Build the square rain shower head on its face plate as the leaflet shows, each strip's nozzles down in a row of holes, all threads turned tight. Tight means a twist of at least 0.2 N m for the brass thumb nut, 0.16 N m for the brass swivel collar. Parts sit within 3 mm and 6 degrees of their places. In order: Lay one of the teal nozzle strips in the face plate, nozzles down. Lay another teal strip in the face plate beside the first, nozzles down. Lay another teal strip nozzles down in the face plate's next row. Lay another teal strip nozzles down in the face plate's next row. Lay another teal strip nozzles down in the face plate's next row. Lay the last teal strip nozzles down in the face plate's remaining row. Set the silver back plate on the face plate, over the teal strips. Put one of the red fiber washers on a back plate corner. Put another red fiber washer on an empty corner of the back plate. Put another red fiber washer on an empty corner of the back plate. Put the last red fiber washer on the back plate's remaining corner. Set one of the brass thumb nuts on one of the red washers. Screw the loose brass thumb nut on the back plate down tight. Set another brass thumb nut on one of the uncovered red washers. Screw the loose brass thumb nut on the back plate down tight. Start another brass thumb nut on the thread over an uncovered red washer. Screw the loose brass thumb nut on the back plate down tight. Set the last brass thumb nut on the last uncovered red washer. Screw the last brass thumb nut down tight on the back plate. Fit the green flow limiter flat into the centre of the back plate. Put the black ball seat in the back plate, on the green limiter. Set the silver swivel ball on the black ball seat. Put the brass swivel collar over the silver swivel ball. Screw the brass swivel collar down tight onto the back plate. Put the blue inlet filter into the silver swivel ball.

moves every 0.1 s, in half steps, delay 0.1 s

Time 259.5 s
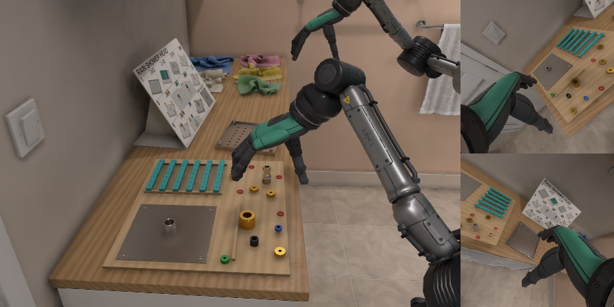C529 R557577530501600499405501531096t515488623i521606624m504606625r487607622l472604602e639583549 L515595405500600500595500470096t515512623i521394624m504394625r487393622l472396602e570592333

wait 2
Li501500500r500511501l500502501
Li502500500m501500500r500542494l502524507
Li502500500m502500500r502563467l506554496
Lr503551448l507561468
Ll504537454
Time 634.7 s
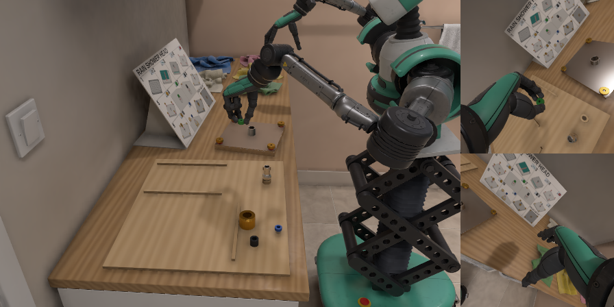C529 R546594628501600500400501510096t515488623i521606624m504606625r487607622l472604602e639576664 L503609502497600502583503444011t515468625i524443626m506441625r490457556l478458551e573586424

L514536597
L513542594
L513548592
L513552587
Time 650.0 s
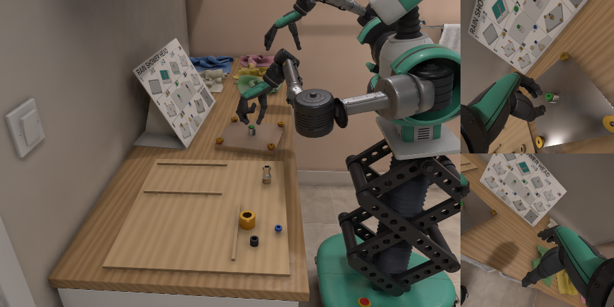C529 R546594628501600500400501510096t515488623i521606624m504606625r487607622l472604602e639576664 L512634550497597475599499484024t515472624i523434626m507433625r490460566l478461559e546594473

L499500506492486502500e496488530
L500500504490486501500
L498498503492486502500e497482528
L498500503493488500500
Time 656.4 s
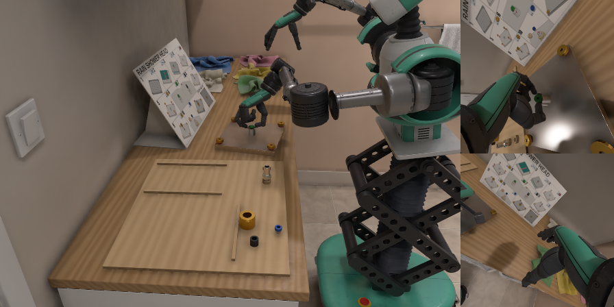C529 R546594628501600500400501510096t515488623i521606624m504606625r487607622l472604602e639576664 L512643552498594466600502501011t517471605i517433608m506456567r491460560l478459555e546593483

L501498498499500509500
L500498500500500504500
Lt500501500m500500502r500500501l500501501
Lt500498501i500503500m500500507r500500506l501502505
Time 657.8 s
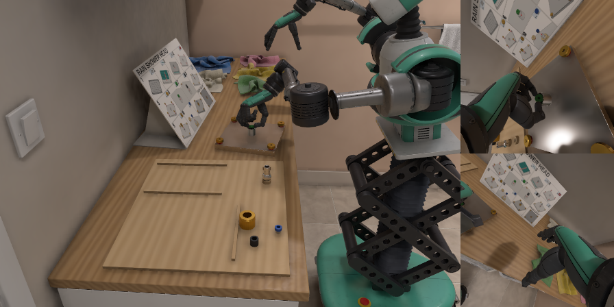C529 R546594628501600500400501510096t515488623i521606624m504606625r487607622l472604602e639576664 L511643551494594466600506501006t517469606i518439607m506456570r490460562l479461556e546593483

Lm500500497r500499497l500499498
Li501504499m500500497
Ll500499498
L501498498m500499498r499499499l500499499
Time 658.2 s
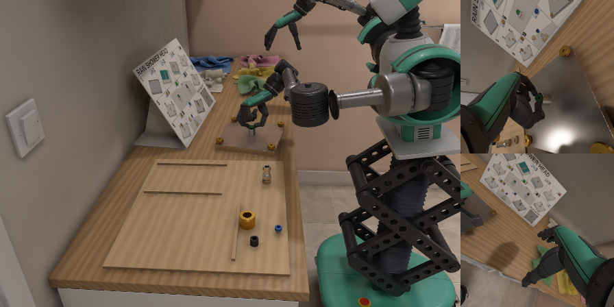C529 R546594628501600500400501510096t515488623i521606624m504606625r487607622l472604602e639576664 L512643551494594466600506501005t517468606i518439608m506456567r490459559l479460554e546593483

L501494498
L500490500
L500488500
L500488500
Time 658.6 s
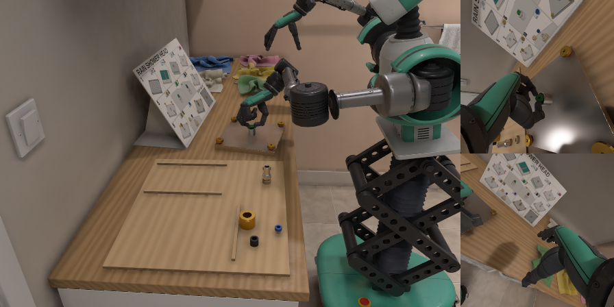C529 R546594628501600500400501510096t515488623i521606624m504606625r487607622l472604602e639576664 L512641551494594466600506501005t518468606i518439608m506455565r490458558l478459553e546593483

L500490500503500499500
L501494498514500499500e499496478
L501498498526500499500
L500500496531500500500
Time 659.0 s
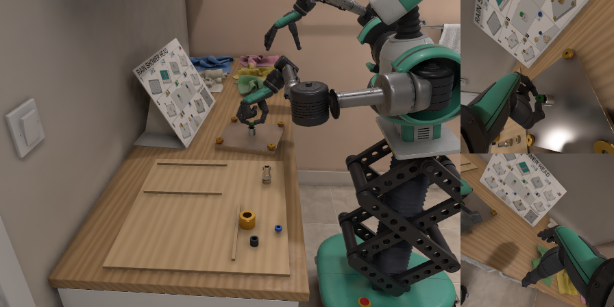C529 R546594628501600500400501510096t515488623i521606624m504606625r487607622l472604602e639576664 L512640551494596472600506501005t518468606i518439608m506455565r490458558l478459553e546593478

L500502496532500501500
L500502496532500501500
L499502497533500499500
L499502497533500499500
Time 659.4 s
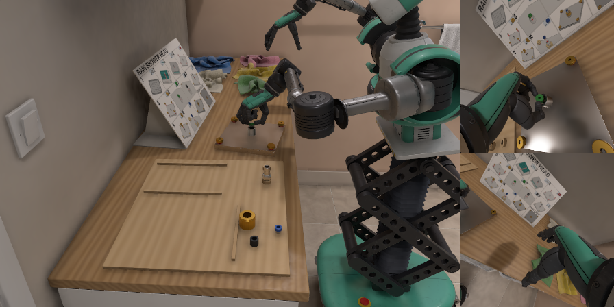C529 R546594627501600500400501510096t515488623i521606624m504606625r487607622l472604602e639576664 L512640552494600496600506502005t518468606i518439608m506455565r490458558l478459553e548597467

L500502496533500499500
L502502497533500499500e518516450
L501502498532500501500
L501504498531500500500
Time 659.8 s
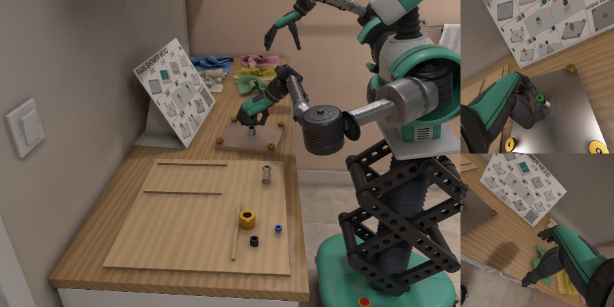C529 R546594627501600500400501510096t515488623i521606624m504606625r487607622l472604602e639576664 L512641552494598521600505504005t518468606i518439608m506455565r490458558l478459553e552601457

L499502497531500500500
L499500497519500500500
L501500498507500500500
hold
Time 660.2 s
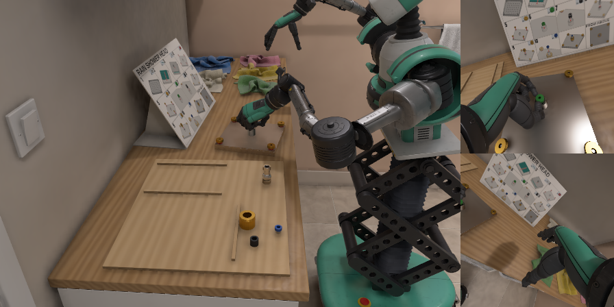C529 R546594627501600500400501510096t515488623i521606624m504606625r487607622l472604602e639576664 L511641552494593537600505505005t518468606i518439608m506455565r490458558l478459553e555604451

hold
hold
hold
L501502498503500499500
L499502497508500498500t501497499i500505498r500499499
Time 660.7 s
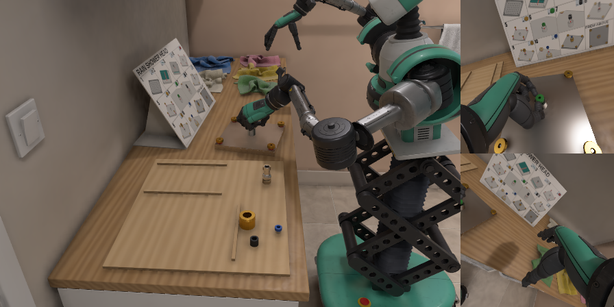C529 R546594627501600500400501510096t515488623i521606624m504606625r487607622l472604602e639576664 L512641552494592538600505505005t518468606i518439608m506455565r490458558l478459553e556605451

L499504497508500498500
L499504497
L498504499
L500504500
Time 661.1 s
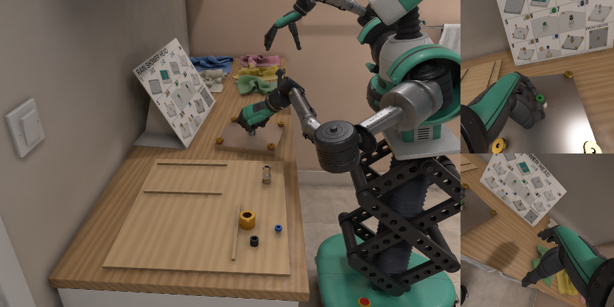C529 R546594627501600500400501510096t515488623i521606624m504606625r487607622l472604602e639576664 L512642552495591542600503505005t518468607i518440608m506455565r490458557l478459552e557606449

L500506500
hold
L500504500
L500504500i501504498
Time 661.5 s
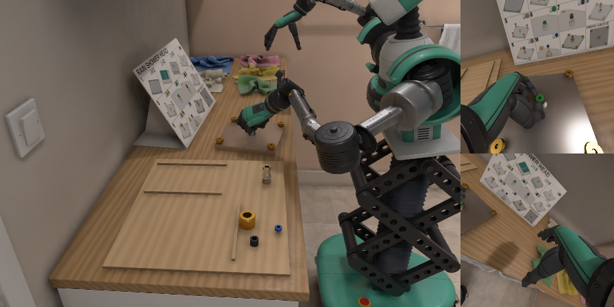C529 R546594628501600500400501510096t515488623i521606624m504606625r487607622l472604602e639576664 L511643552495591542600503505005t518468607i518440608m506455565r490458557l478459552e557606449

Lt500498499i501503498m500500501r500500501
L500500500m500500502r500501502l501500501
hold
Ll501501501
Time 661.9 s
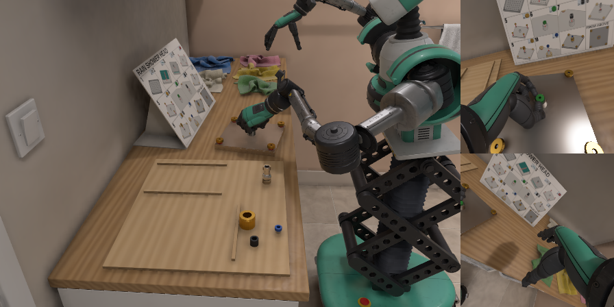C529 R546594628501600500400501510096t515488623i521606624m504606625r487607622l472604602e639576664 L511643552495591542600503505005t518468606i518439608m506456566r490458559l479459553e557606449

hold
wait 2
Lt500499499i500502499
L500498500t501500500i500501500
Lt500501500i500499500
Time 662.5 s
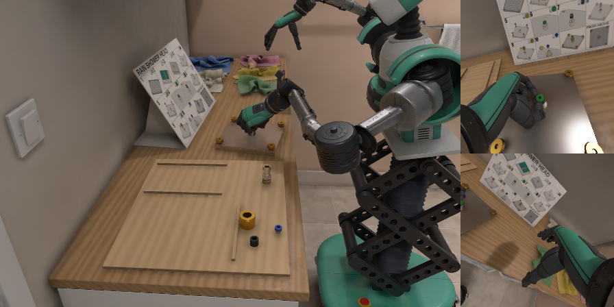C529 R546594628501600500400501510096t515488623i521606624m504606625r487607622l472604602e639576664 L511643552495591542600503505005t518468606i518439608m506455567r490459559l479460554e557606449

Lt500502500i500498500
Lt500503500i500497500
Lt499503500i499496500m500501503r500500502l500500502
Lm500501505r500499503l500502503
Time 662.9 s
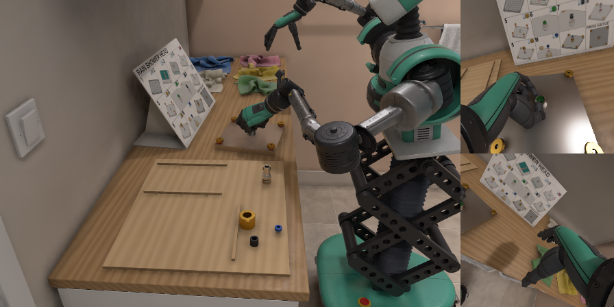C529 R546594628501600500400501510096t515488623i521606624m504606625r487607622l472604602e639576664 L511643552495591542600503505009t519470606i518437608m506455567r490459559l479460554e557606449

Lm500500505r500500504
Lm500500504r500500503l500501503
Lm500500503
L502494501t500502500i500498500r500500502
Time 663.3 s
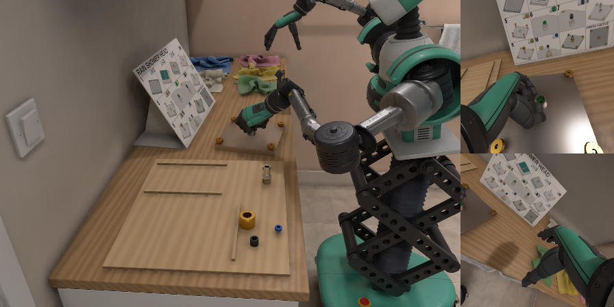C529 R546594628501600500400501510096t515488623i521606624m504606625r487607622l472604602e639576664 L511643552495591542600503505011t518472606i517434608m506456573r490459564l478462558e557606449

L503482499l501499501
L502478501495504501500r500501501
L501484503487510502500r500501501l500500501
L501490503483516501500l500500501
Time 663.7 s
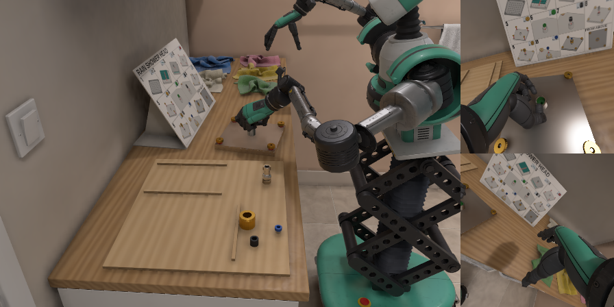C529 R546594627501600500400501510096t515488623i521606624m504606625r487607622l472604602e639576664 L512640552495592539600504502014t518474606i517433608m506456574r490459565l479461559e555604450

L502490504480518502500
L504488505480520502500
L504488505478520501500
L502488504478520501500
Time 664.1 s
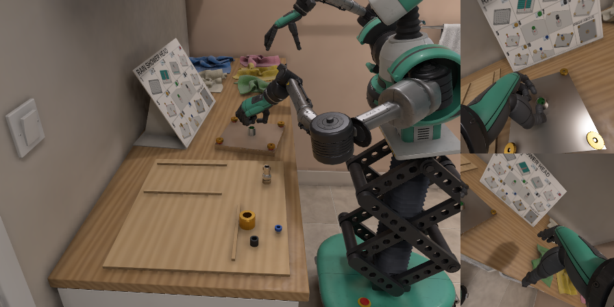C529 R546594628501600500400501510096t515488623i521606624m504606625r487607622l472604602e639576664 L512638552499597525599504488014t518474606i517433608m506456574r490460566l479461560e553600453

L503486507480520502500
L502488504479518504500
L504488505479518504500
L504490505481516500500
